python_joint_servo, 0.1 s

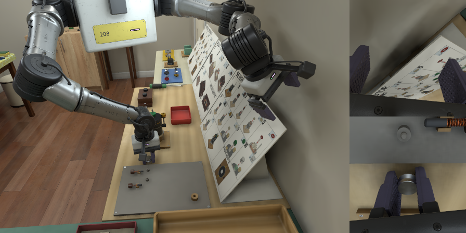R joints 75 13 -125 93 69 -54 -78, 413 -31 812, 0 1 -100, -17 -98 -1, 23. L joints 84 18 -82 56 46 -107 -139, 702 254 1131, 11 60 -79, 21 -79 -57, 94. Torso joints 521. Base. Camera 1088 -167 1415, -79 30 -53, 38 92 -5
right.servo_j([1.301, 0.221, -2.175, 1.626, 1.204, -0.944, -1.360])
right.gripper.move(0.023)
left.servo_j([1.457, 0.314, -1.424, 0.972, 0.806, -1.873, -2.421])
left.gripper.move(0.094)
torso.move(0.521)
base.move(0.000, 0.000, 0.000)

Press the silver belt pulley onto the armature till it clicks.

right.servo_j([1.312, 0.226, -2.171, 1.641, 1.209, -0.952, -1.356])
right.gripper.move(0.000)
left.servo_j([1.458, 0.314, -1.425, 0.971, 0.806, -1.873, -2.422])
